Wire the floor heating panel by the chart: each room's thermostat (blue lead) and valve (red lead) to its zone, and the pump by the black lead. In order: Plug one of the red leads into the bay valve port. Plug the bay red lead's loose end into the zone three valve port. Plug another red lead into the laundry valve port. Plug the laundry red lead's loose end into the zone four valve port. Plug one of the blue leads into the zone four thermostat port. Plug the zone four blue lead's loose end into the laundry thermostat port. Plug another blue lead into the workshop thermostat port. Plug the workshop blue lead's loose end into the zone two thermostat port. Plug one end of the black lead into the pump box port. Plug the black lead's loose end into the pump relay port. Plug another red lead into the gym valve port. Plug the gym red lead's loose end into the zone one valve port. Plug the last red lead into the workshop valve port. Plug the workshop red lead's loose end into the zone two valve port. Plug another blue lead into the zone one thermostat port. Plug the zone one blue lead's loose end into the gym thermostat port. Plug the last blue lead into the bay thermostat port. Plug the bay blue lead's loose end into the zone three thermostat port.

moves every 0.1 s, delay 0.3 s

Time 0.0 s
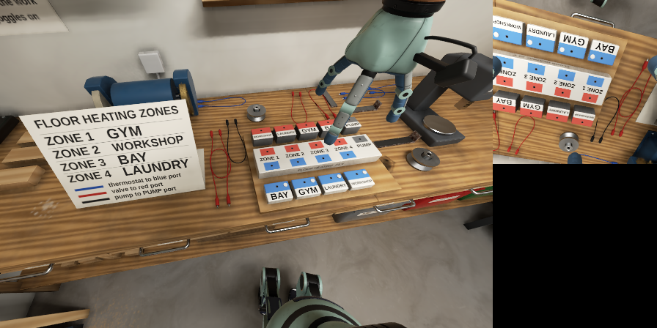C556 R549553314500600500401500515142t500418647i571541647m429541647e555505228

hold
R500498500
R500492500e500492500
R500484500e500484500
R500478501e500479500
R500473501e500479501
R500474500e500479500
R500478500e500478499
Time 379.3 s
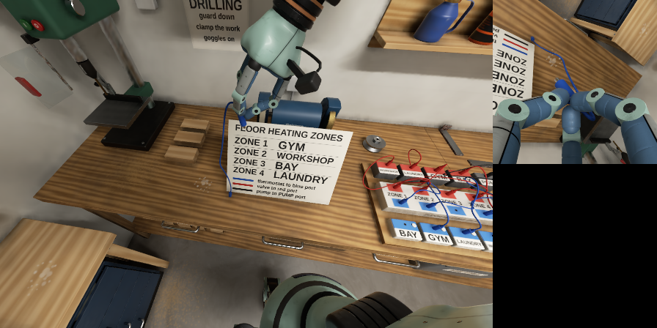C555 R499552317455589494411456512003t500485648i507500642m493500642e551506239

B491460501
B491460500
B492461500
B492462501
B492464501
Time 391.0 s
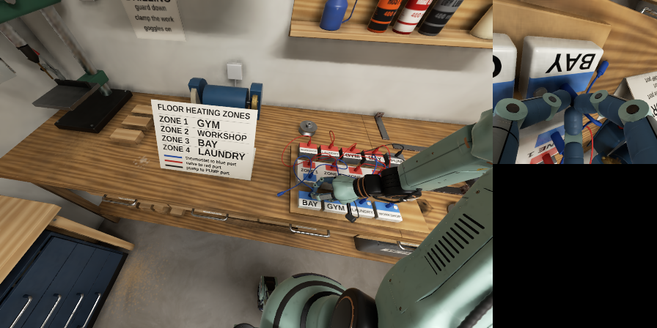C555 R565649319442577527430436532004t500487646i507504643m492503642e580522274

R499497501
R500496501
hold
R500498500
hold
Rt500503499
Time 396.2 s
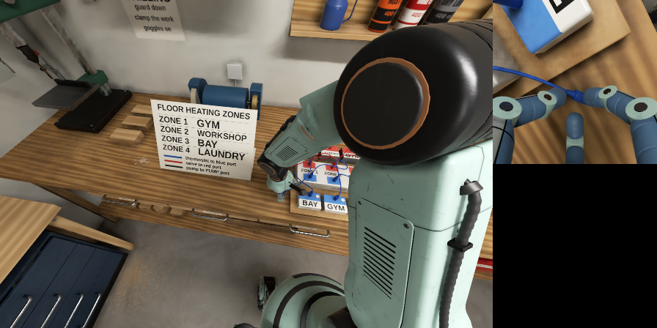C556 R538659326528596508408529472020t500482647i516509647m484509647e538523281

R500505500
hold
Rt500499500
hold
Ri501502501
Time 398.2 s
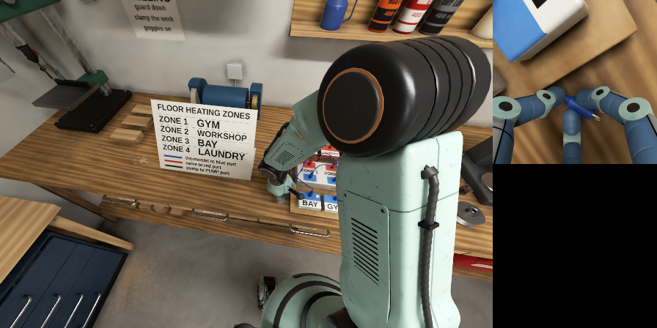C556 R538665327528596508408529475013t500480647i512504645m489503645e536527285

hold
R500497500
R500494500
R498490500500499500500
R495488501500498500500
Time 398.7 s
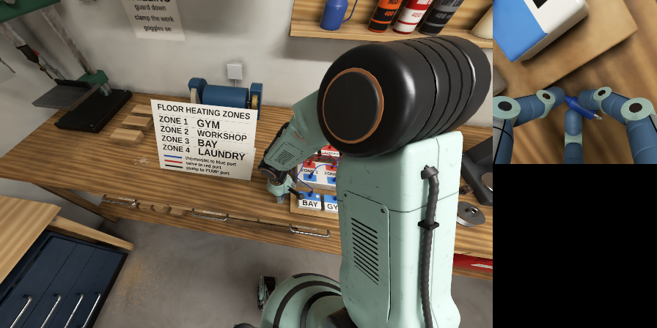C556 R538665327528596508408529475014t500480647i512505645m488505646e536527285

R488489503500496500500
R482493504500493500500
R477498504500491500500
R475501504500490500500
R479504504500492500500
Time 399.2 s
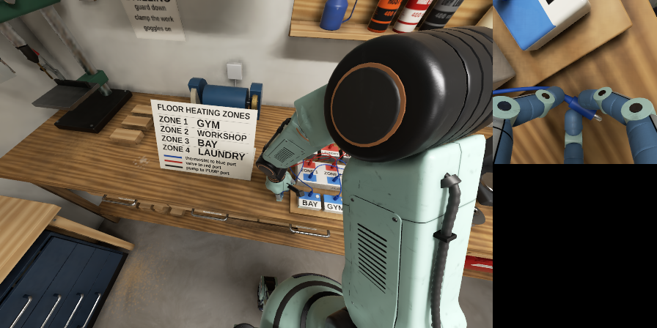C556 R535659327527596509409529472015t500480647i512506645m488505646e536524282

R485507503500495500500
R492509502500497500500
R498510501
R500508500
R500505500
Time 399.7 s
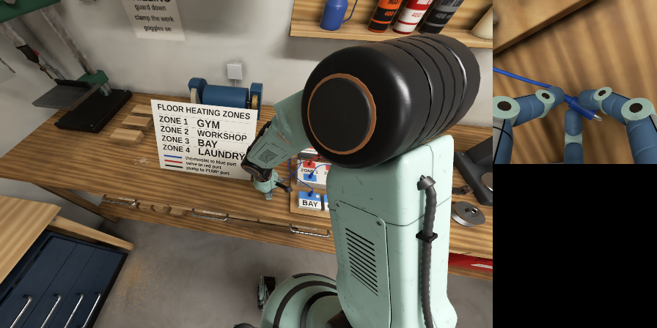C556 R524660330527596513414529458015t500480647i512506645m489505646e531526282

hold
hold
hold
Ri496499498m504500498
Ri499500500m501500500
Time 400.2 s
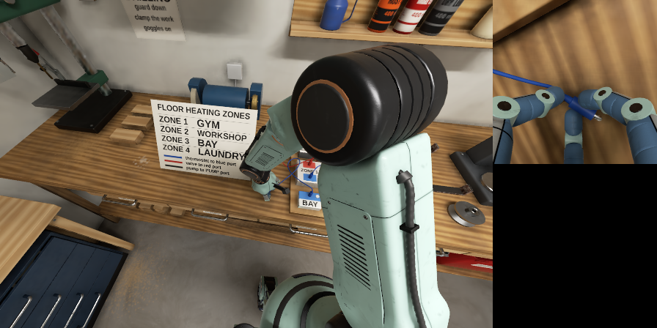C556 R524664330526596513414529458015t500480647i512506645m489505646e529529285

Rt500498500i502501500m498501500
Rt500499500
hold
Ri502502500m497503500
Rt500501500i502502501m497503501
Ri503503501m497503501
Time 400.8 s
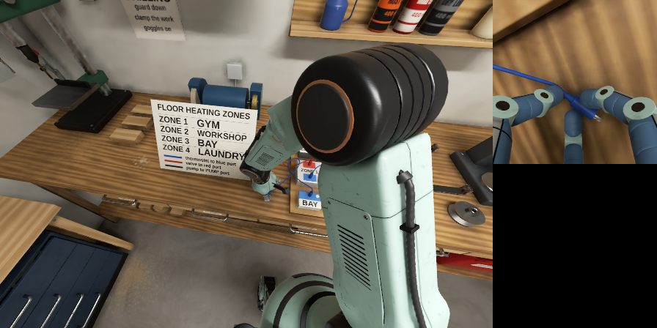C556 R524664330526596513414529458018t500478647i514506645m487506646e529528285

Rt500501499
hold
Rm499501500
R500499500
R501496500500501500500
R501492500500505500500
R501490500500510499500
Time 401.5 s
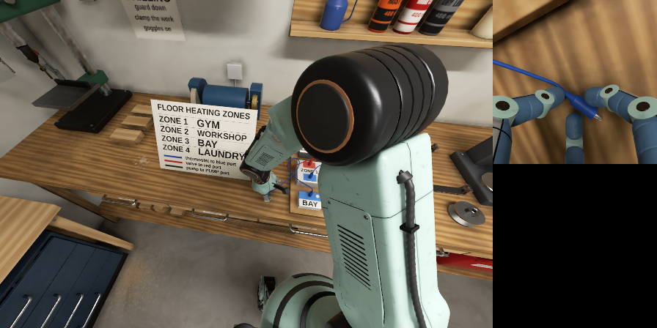C556 R524664330526596513414529458023t500480646i517510646m483509647e529528285

R501489501501517498500
R502488502501525498500
R502489504500533497500
R503492504499537497500
R504493504499540496500
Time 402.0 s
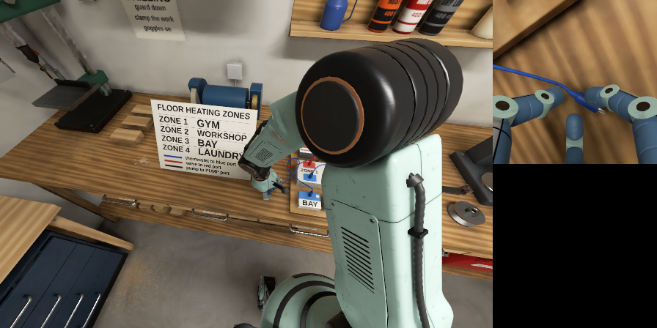C556 R524660330529595510409531471024t500480646i517510646m483510646e530527283

R504494504499541496500
R504494504499541497500
R505494503498540497500
R505493503497541497500
R505493504497541498500
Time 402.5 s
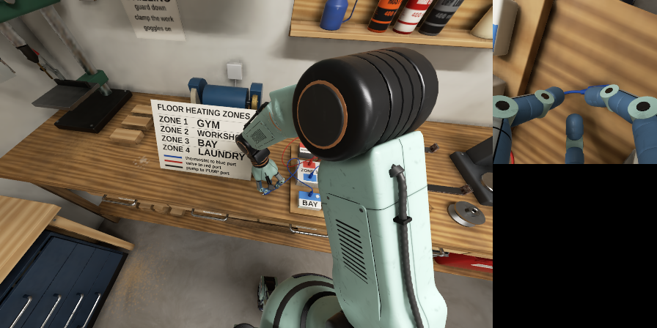C556 R526655331533593487414536535024t500480646i517510646m483510646e531531288

R505493504497541498500
R505494503497540499500
R506494503496541499500
R506493502496540500500
R506493502497540500500
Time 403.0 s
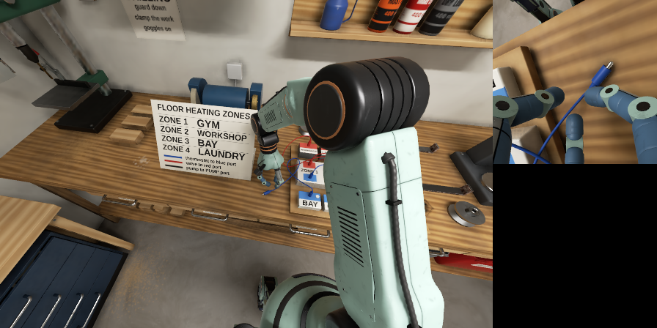C556 R528651332517591462463542583024t500480646i517510646m483510646e537535294

R506493502497541501500
R506494501497541502500
R506494501497540502500
R506496501497537502500
R505500500498533502500
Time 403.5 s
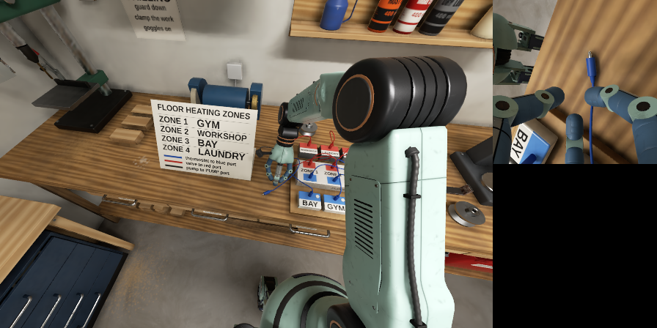C556 R530647333483588456531547582024t500480646i517510646m483510646e548535296

R504504500499527502500
R503508500499519501500
R501509500500511501500
R500508500500505500500
R500506500
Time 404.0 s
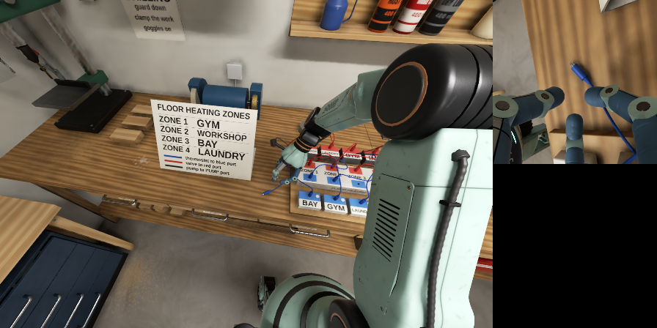C556 R532646334456585472572552545024t500480646i517510646m483510646e557530291

hold
hold
hold
R497505498
R494511496
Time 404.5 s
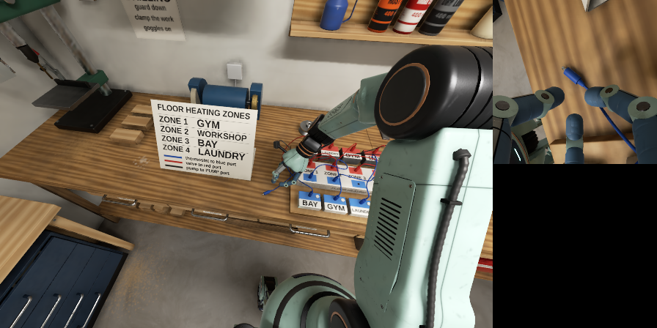C556 R532650334453585477576553537024t500480646i517510646m483510646e559531292

R490517494
R487522492
R489522494
R493520496
R497516498
